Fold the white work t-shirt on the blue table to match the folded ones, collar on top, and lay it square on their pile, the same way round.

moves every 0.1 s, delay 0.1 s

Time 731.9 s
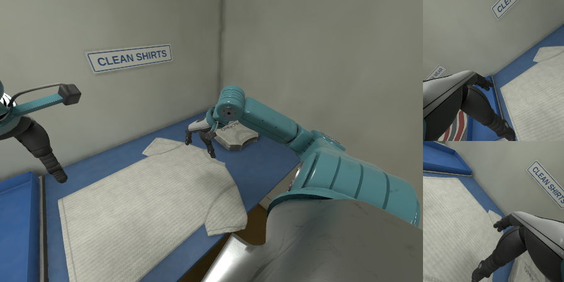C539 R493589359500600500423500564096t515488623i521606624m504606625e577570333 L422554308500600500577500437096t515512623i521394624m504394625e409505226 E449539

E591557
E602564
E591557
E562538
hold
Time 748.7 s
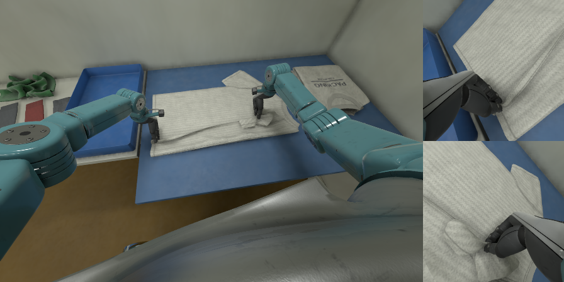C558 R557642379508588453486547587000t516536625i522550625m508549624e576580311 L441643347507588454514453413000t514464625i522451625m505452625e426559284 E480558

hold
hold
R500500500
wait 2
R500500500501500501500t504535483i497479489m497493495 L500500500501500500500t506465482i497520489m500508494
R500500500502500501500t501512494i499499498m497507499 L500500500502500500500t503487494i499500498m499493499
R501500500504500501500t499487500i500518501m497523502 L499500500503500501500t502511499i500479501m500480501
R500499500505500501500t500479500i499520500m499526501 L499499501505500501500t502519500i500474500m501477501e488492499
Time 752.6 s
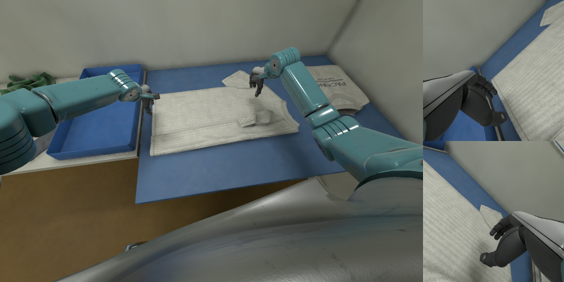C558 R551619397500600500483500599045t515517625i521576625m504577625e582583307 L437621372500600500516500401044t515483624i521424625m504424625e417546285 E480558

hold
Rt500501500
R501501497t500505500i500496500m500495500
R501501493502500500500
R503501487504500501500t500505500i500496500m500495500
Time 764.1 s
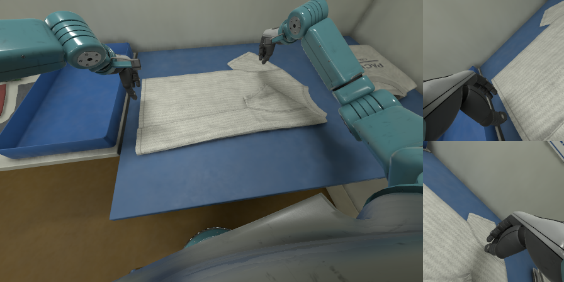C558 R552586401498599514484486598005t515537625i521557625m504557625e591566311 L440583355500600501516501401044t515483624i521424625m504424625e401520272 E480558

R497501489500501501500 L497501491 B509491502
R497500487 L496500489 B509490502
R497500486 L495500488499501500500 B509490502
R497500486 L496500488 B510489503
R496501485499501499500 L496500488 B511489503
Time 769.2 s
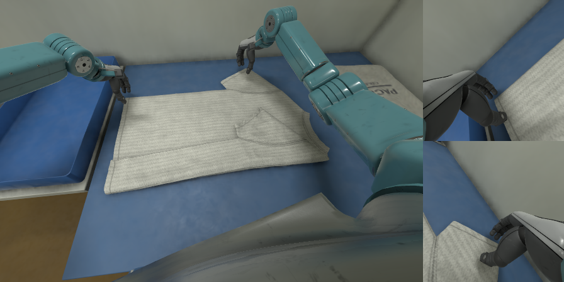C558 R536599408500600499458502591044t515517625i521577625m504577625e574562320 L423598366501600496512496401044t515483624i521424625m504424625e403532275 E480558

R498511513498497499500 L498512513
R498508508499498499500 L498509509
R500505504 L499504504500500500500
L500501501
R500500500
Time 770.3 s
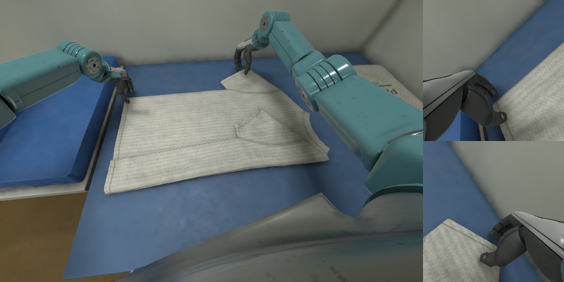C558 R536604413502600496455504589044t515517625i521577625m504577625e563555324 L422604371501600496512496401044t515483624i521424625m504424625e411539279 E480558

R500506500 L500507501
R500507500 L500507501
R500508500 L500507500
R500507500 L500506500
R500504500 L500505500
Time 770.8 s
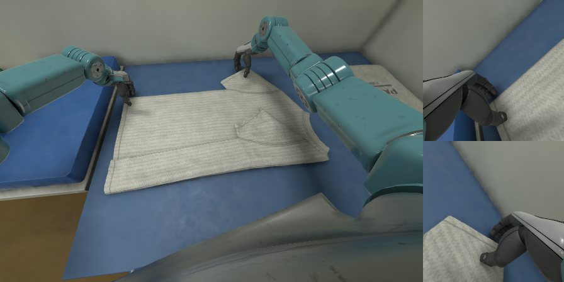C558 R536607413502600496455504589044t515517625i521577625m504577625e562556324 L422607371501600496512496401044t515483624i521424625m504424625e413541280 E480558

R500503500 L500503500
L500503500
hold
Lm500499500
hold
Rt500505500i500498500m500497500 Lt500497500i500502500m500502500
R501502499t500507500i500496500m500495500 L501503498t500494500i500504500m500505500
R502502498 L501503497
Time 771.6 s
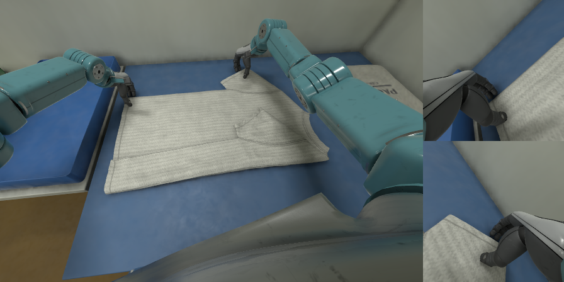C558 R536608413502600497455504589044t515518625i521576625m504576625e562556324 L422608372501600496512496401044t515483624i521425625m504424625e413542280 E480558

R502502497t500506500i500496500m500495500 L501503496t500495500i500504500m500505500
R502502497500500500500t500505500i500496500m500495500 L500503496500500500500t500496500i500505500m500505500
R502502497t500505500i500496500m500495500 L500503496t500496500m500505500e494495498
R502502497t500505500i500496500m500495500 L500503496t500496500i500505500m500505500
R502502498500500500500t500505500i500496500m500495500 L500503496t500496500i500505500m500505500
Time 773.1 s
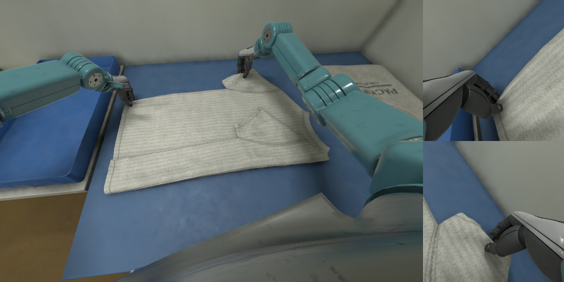C558 R538608408501600498455502589002t515539625i521559626m504554626e570563320 L422608367501600498511498401006t516464624i521442626m504446626e406538277 E480558

R501503499i500494500m500493499 Lt500495500i500507499m500507499
Rt500502499i500492499m500497499 Lt499494500i500507499
Rt500502499i500491498 Lt499498500i500507499
Rt500505498i500495498m501496498 Lt499496498m501504498
R500503500t502519493i499488495m501491496 Lt501481493i498513495m501509496
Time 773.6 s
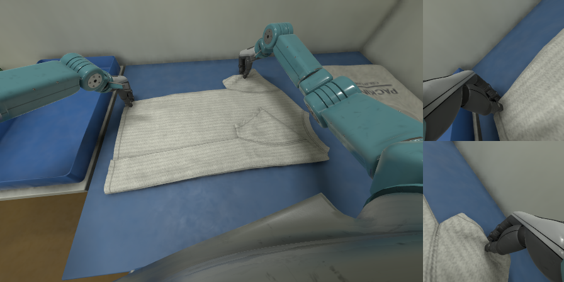C558 R538608408500600499455501589000t515539626i521554627m503551627e571564320 L422607367501600499511498401001t516464626i522446627m503450627e405538276 E480558

Rt504533485i498480490m502486493 Lt503466485i497521490m502513493
Rt505542477i497473486m502483490 Lt505456477i496526485m502517490
Lm503515491
Rm503487492 Li497527485
hold
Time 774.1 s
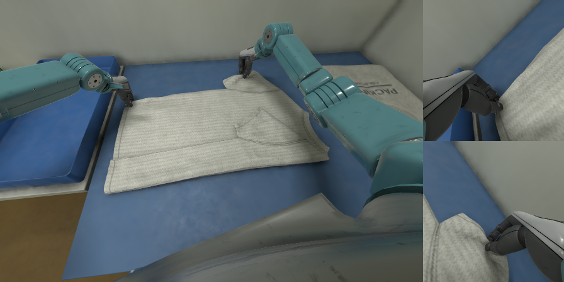C558 R538608408500600499455501589000t515540625i521553626m503548626e571564320 L422608366501600498512498401000t517462625i522447626m503452626e405538276 E480558

hold
Rm501485491
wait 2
R500502500
R500498500 L499501500500500501500
R500493500501501500500 L499498499501500501500
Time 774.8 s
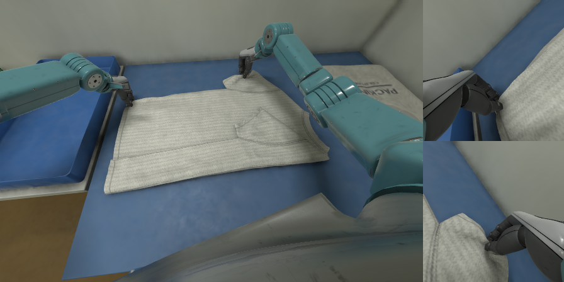C558 R538608408501600499455501589000t516540625i522553626m504548626e572564320 L422608366501600498511498401000t517461625i522447626m503452626e405538276 E480558

R500488499502502501500 L500495499502499500500
R500484497502502501500 L500493498503499500500
R501480495503503502500 L500491498503500500500
R501477493504503502500 L500491497504500500500
R502476490504503502500 L500489495505500501500
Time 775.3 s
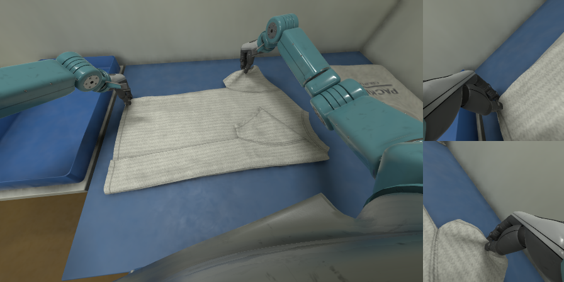C558 R538601407499600502458497591000t516540625i522553626m504548626e575565318 L422605366500600502512502401000t517461625i522447626m503452626e403535274 E480558

R502474487504503502500 L501489493505500501500
R503475483504504502500e521501491 L501489492504500500500
R503476480504504502500 L501490492504500500500
R503478477504504502500 L501490491505500501500
R503480475504504502500 L501491489505500501500e489493491
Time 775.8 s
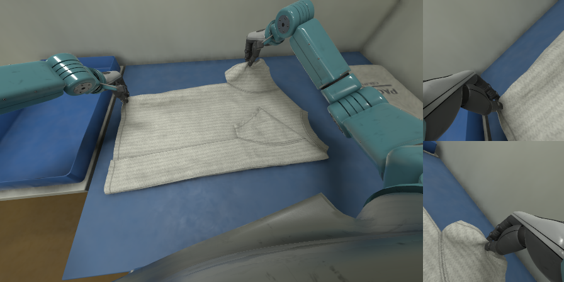C558 R539587399496599511464488593000t516540625i522553626m504548626e586567314 L423599363499599511512511401000t517461625i522447626m503452626e397532270 E480558

R503481473504504502500 L501492488505500501500
R504483471504503501500 L501493488505500500500
R504485470504503501500 L502494487504500500500
R504487468504504501500 L502494486504500501500
R505490467504504502500 L502495486505500501500
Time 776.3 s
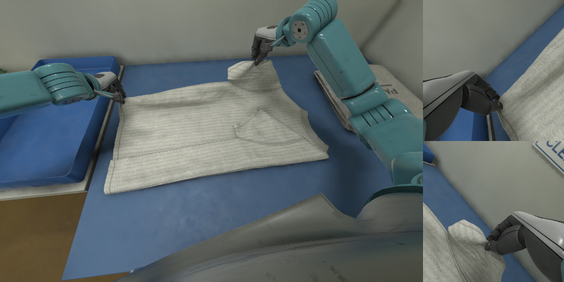C558 R541576383494598521472478594000t516540625i522553626m504548626e597569307 L424594356497598521512521403000t517461625i522447626m503452626e390530264 E480558

R505492466504504502500 L501496486505500500500
R504495467504503501500 L501498486504500500500
R503497470504503501500 L501499487504500501500
R503499475503503501500 L501500489504500501500e494502492
R503501479502502500500 L501500491503500500500
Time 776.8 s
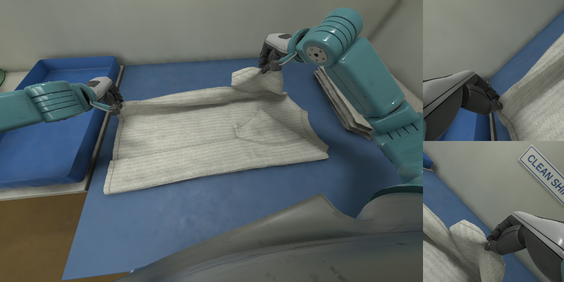C558 R543573366493595529479470593000t516540625i522553626m504548626e607570297 L424592349496596529511530405000t517461625i522447626m503452626e385532257 E480558

R502501484502502500500 L501500493
R501501488 L501501495501500500500
R501500494
hold
hold
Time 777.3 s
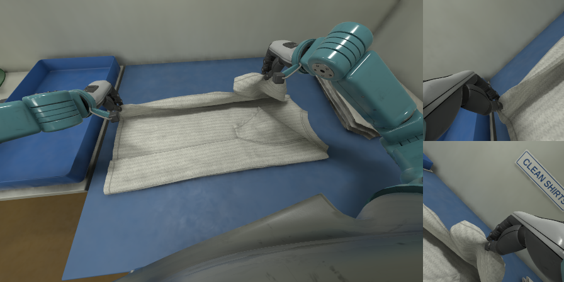C558 R544573359494595532482467593000t516540625i522553626m504548626e610570293 L425592346496595532511532406000t517461625i522447626m503452626e383533255 E480558

L500500500
hold
hold
hold
hold
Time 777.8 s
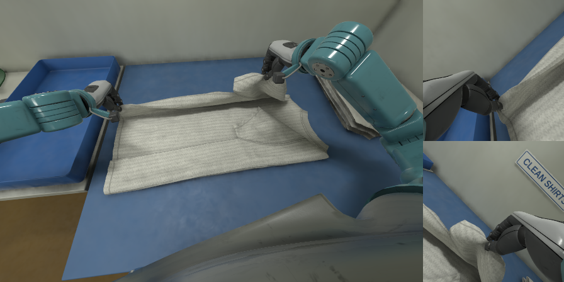C558 R544573359494595532481468593000t516540625i522553626m504548626e610570293 L425592346496595532511532406000t517461625i522447626m503452626e383533255 E480558

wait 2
R500501500 L500501500
R500502500e501496497 Le502498500
Re502493494 L500501500e503496499
Re501491491 Le505494499
R500501500e500490490 Le506493499
Re500489489 Le507492499
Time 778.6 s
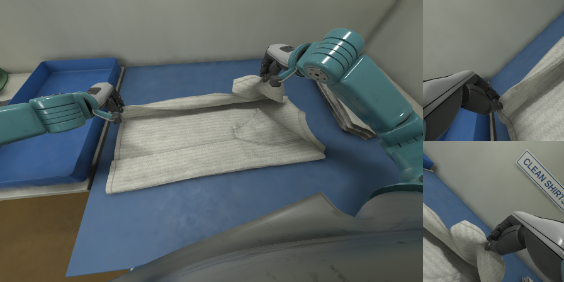C558 R543577361494595532481468593000t516540625i522553626m504548626e610571292 L424596348496595532511532406000t517461625i522447626m503452626e383535256 E480558

Re500489489 Le507492499
Re500488489 Le507492499
R500500500e499489490 Le507493499
Re499490492 L500500500e506494498
R500499500e499492494 Le504495499
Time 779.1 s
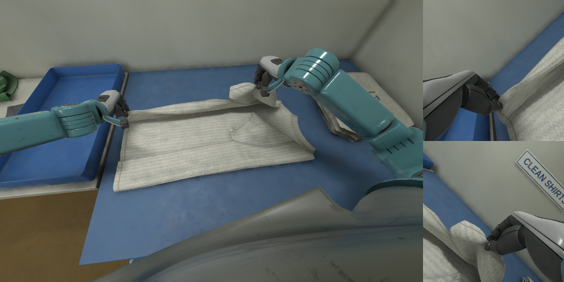C558 R542587365494595532481468593000t516540625i522553626m504548626e608574291 L423606352496595532511532406000t517461625i522447626m503452626e386539260 E480558

Re500494496 L500499500e503496499
Le501498499
hold
hold
hold
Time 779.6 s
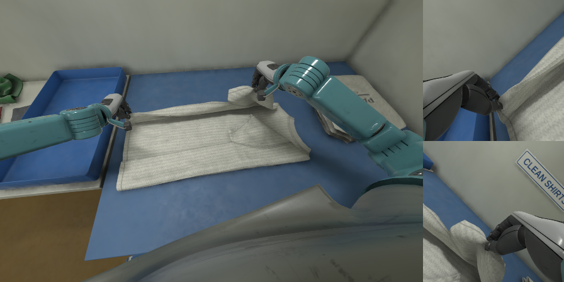C558 R541591367494595532481468593000t516540625i522553626m504548626e608576290 L422611353496595532511532406000t517461625i522447626m503452626e387543261 E480558

hold
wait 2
R500501497501500500500 L500500499501500500500
R501502494503500501500 L500500497502500500500
R501504491504501501500 L500501495503500500500
R501506488505501501500 L501501493503500501500
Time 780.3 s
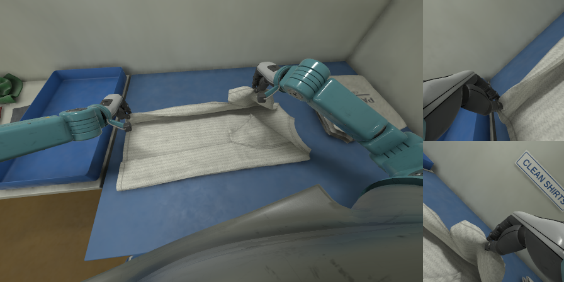C558 R542592366493594533482466592000t516540625i522553626m504548626e609577289 L422610353496594533511533406000t517461625i522447626m503452626e386544260 E480558

R502508484506500501500 L501502492504500501500
R503510482507500501500 L500502491505500501500
R502511481508500501500 L501503490505500500500
R502512481508500502500 L501503491505500500500
R503513480508501502500 L501504491505500501500
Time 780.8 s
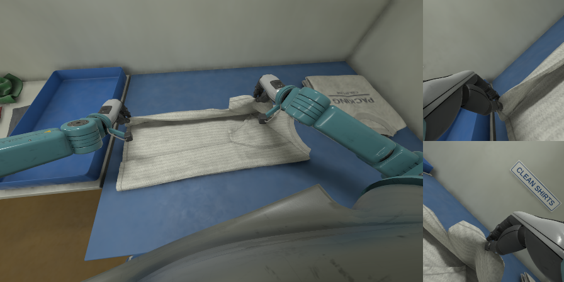C558 R542596358492589544483455587000t516540625i522553626m504548626e612580277 L422611349495591540511541409000t517461625i522447626m503452626e384548256 E480558

R503513480507501501500 L501504491505500501500
R503514480506501501500 L501505492505500500500
R503515480505501501500e499506469 L501505492504500500500
R502516480504501501500e498506469 L501506492504500501500
R502517481504502501500e494507467 L501507492505500501500
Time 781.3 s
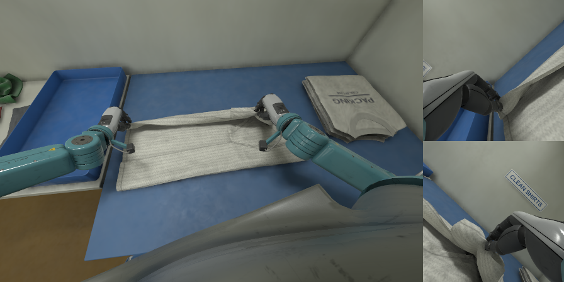C558 R544603347490583555485444581000t516540625i522553626m504548626e613584259 L423613344495588548511548413000t517461625i522447626m503452626e382553251 E480558

R503517482504502500500 L501508492505500500500
R502516483504502500500 L500507493504500500500
R502516485 L501507494504500501500
R502516487501502500500 L501508495503500501500e501506498
R501513490500502500500 L501508496503500500500e501505499
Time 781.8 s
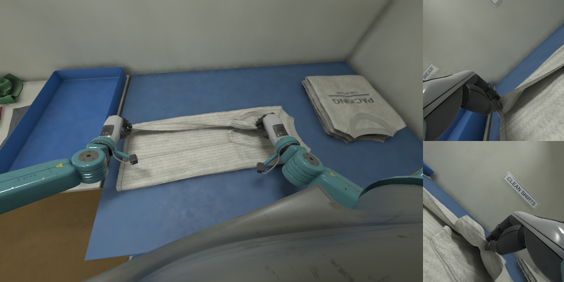C558 R545612338491579561488439578000t516540625i522553626m504548626e609588243 L423617341493583555510555417000t517461625i522447626m503452626e382559248 E480558

R500511492 L500506497
R500509494500501500500 L500505498502500500500
R501506496 L500504499
hold
hold
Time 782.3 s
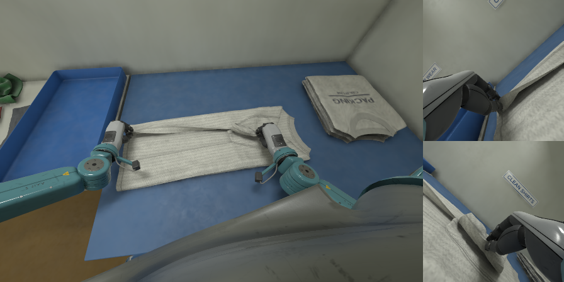C558 R546617334493579561490438578000t516540625i522553626m504548626e606589236 L424620339493581558510559420000t517461625i522447626m503452626e383561247 E480558

hold
hold
R500500500498499500500t504535481i497478488m501490493 L500500500498500500500t503465482i497524488m502510493
R500501500497496499500t501514493i499496496m500505498 L500501500495500500500t500486493i499506496m501494499
R500502500495493499500t499486500i499518501m500519501 L500502500492500499500t499512499i499485500m500480501
R501502500493490499500t499475500i499520500m500530502 L500502499490500499500t498522500i499478499m500476501
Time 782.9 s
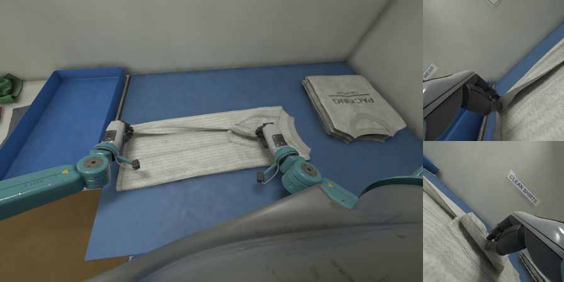C558 R546618334491581558486441580000t516542624i522555625m504551625e608587237 L424621339493584554510555417000t517460624i522445626m503449625e383560248 E480558

R501502499492489498500t499471500i499523499m501526499 L500501499489500499500t498527500i499477499m502480499
R501502499491489497500t500483500i500512499m500513499 L501501499488500498500t499517500i500486499m501486499
R501501499491488497500t500495500 L500502498488500498500t500506500i500496500
R501501499492487497500t500501500i500500501m500499500 L500501498488500498500m500497500e500483509
R501501498492487496500i500499500 L500501497488500499500t500499500
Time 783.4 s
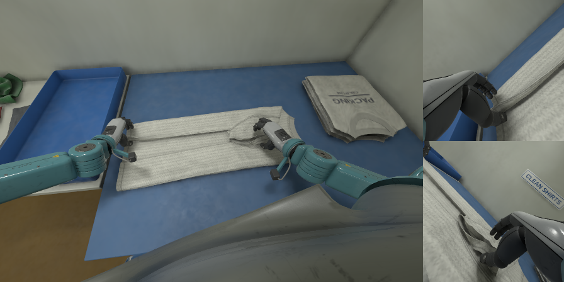C558 R546619332484589542467455583046t515516625i521577625m504577625e621574251 L424622338496593535511536407046t515484624i521423625m504424625e382554251 E480558

R501501497491486495500i500499500 L500501496488500499500t500499500
R500501497491485494500 L501501496488500498500
R501501497491485494500 L501500496488500498500
R501500496491486495500 L500499494490500499500
R502500495492486495500 L500500492492500499500
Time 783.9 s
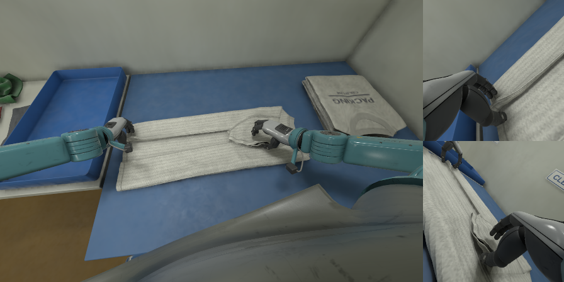C558 R546620330484596523442472576044t515517624i521576625m504577625e629553271 L424623335499599514512514402044t515483624i521424626m504424625e383546256 E480558

R502500493494487494500 L501500490494500499500e500489503
R502501491495487494500 L502500489496500500500e499492500
R503500489495487495500 L502499488497500500500
R504500489496488495500 L502500487496500500500
R503500490496488495500 L501500488496500500500
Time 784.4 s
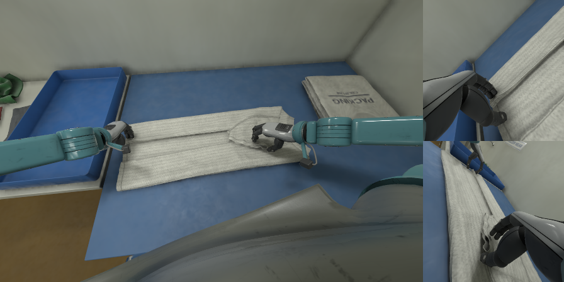C558 R548620325490599509423487562044t515517624i521576625m504577625e628540280 L425623329500600505512505401044t515483624i521424626m504424625e382542256 E480558

R502500492496488495500 L501500490497500499500
R501500495496487494500 L501499492497502499500
R500499497497487494500 L501498494498504500500
R499496499498488496500 L500495496499506500500
R499492500498488496500 L500492497500508500500
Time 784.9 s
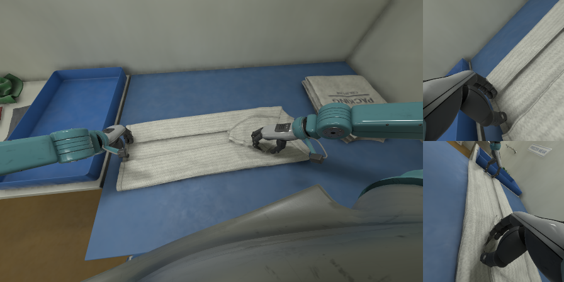C558 R549620321499600501410498543044t515517624i521576625m504577625e628538282 L426622324500600500508500400044t515483624i521424626m504424625e381540254 E480558

R498489501499488496500 L500488497500509500500
R497487502499488496500 L500486497499509500500
R497484503498488496500 L500483498500509500500
R498483503498489496500e495489511 L501482499500508500500e496482497
R497485502499491497500 L501485499500506500500
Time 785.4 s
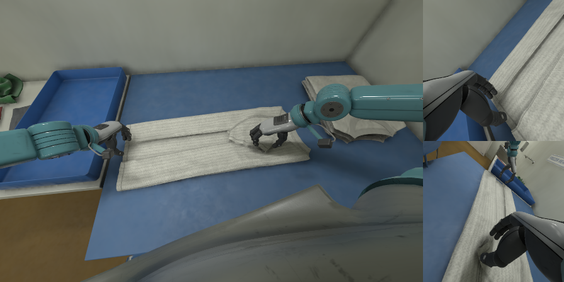C558 R548613322506600499403506522044t515517624i521576625m504577625e626536286 L425615323500600500491500400044t515483624i521424626m504424625e379534251 E480558

R498489503500493498500 L500489500500505500500
R499495501
hold
L500500500
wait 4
Re501503498
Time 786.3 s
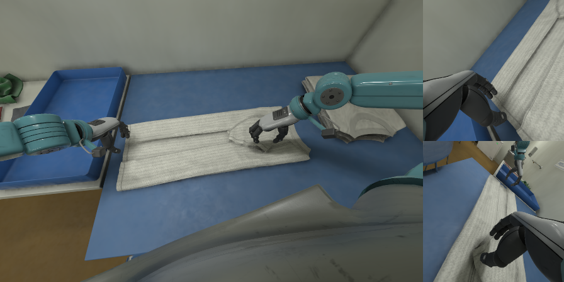C558 R547609323508600499401508514044t515517624i521576625m504577625e625532290 L425611322500600500486500401044t515483624i521424626m504424625e378530250 E480558

hold
hold
R500500500
hold
L500500500
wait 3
Re499494504
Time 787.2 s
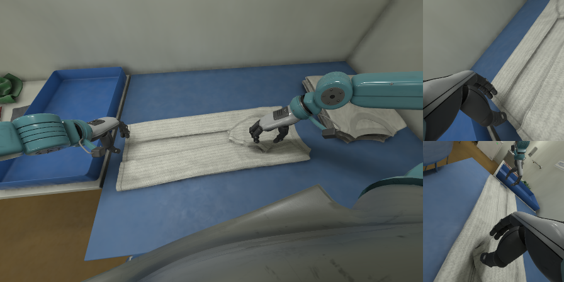C558 R547609323508600499401508514044t515517624i521576625m504577625e625533289 L426611322500600500486500401044t515483624i521424626m504424625e378529250 E480558

hold
Re496489506
Re495485507 Le500500501
Re494481507
R501499500499501500500t500496500i500504500m500504500e495487505 Lt500504500i500496500m500496500
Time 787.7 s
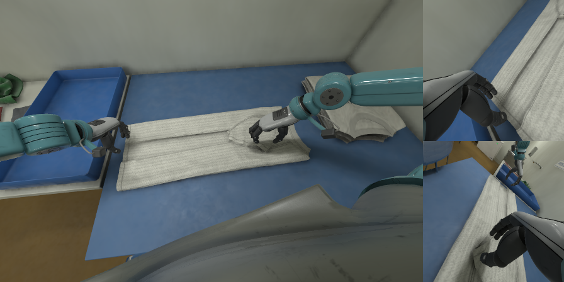C558 R547610323508600499401508514044t515517624i521576625m504577625e623528291 L425611323500600500486500401044t515483624i521424626m504424625e378530250 E480558

R502496501498502500500e498493501 L500499501500501500500
R504493502498503501500m500503500e504501493 L500500502500503500500
R505490503497505502500e508507487 L500500504500504500500
R504488502496506503500e507507487 L500500504500504500500
R504487501495507503500e504497491 L500501504500505500500
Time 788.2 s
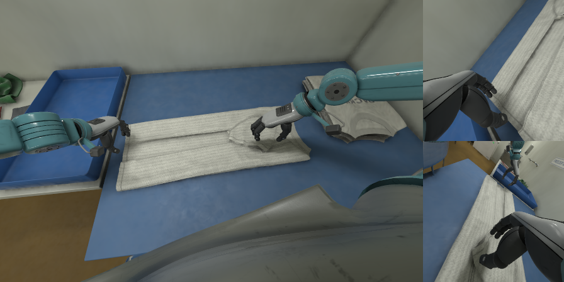C558 R549606324507600495402507519051t515514624i521580625m504580625e624526290 L426611323500600500482500402052t515487624i521420626m504420625e379528251 E480558

R503488502494507503500e501489495 L499501505500507500500e502498503
R502491502495507503500e500490497 L499500506500508500500e502500504
R497495501496504503500e501503498 L499501507500508500500e502501504
R492498499498500501500e503521499 L499499508500508500500e504498506
R488501497500498500500e505551495 L500500507500509500500e504498505
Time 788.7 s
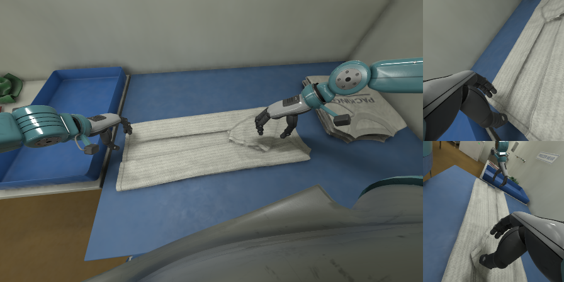C558 R549601324500599486404504529051t515514624i521580625m504580625e625524287 L425611326500600500470500405052t515487624i521420626m504420625e380527252 E480558

R482501497501497500500e500573493 L500500507500508500500e503498505
R475501496501497500500e490571500 L499501507500508500500e503499505
R468502494501497499500e480559509 L499501507500509500500e502501506
R463502493502497499500 L499501507500509499500
R458502491502496500500 L499501507500509500500
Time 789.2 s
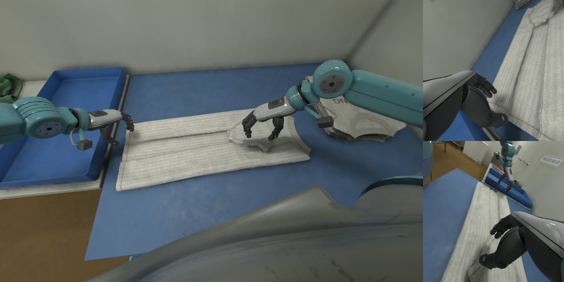C558 R538602322501599487403504525052t515514624i521580625m504580625e622555287 L425611330500600500455500411052t515487624i521420626m504420625e382527255 E480558

R455502490501496500500 L499500508501509500500
R452503489501497500500 L499501508501509500500
R450503489501497500500 L498501507500510500500e502512504
R449503488501497500500 L499501506500510500500
R448504488501497500500 L500501507500509500500
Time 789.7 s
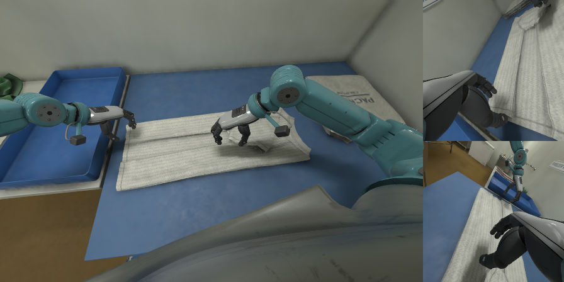C558 R513603317502599489402504519052t515514624i521580625m504580625e601576298 L424612334500600500441501419052t515487624i521420626m504420625e383532257 E480558

R448504488501496501500 L499501507500509500500
R449504488501496501500 L499501507501510500500
R451504487501497500500 L499502506501509500500
R453504487501497500500 L498502506500509500500
R456504488501496500500 L498502506500509499500
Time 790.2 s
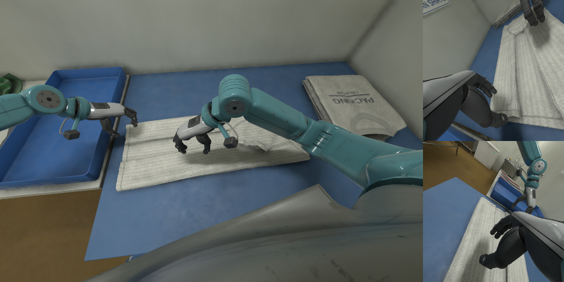C558 R486605311503600491401504512052t515514624i521580625m504580625e573585306 L424612338501600501428501431052t515487624i521420626m504420625e384539259 E480558

R459505489502496500500 L499502507501509499500
R461506490502496500500 L499503507501509499500
R462507489502495500500 L499504506501509499500
R463508489502495500500 L499505506500509499500
R462509489502495500500 L499505506500509499500
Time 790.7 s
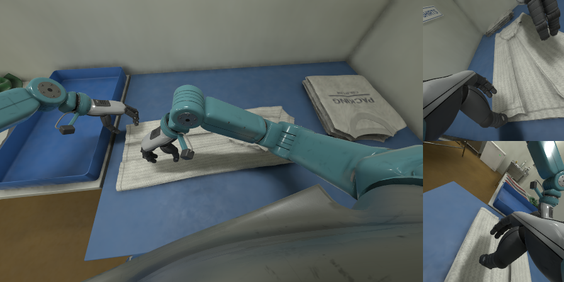C558 R463608305505600494400505505052t515514624i521580625m504580625e551586307 L423614341503600502417503444052t515487624i521420626m504420625e389545263 E480558

R462510490502495500500 L499506506501509499500
R463511489502495500500 L498506506501509499500
R466510490501495500500 L498506505501508500500
R469510490501495500500e473491496 L499505505500508500500
R472509491502496500500e477487500 L500505504500507500500
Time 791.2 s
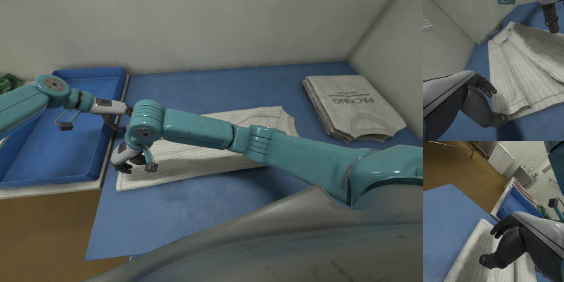C558 R443614299507600498400507495052t515514624i521580625m504580625e533584304 L423616344505600502409506459052t515487624i521420626m504420625e396550269 E480558

R476508493502497500500e481485502 L500504504501506499500
R480507494501498500500e484485503 L499504503501505499500
R483506495500498500500e486487502 L499504502500504500500
R487505496500498500500e489490501 L500503502500503500500
R491503497e493493501 L500501502500502500500
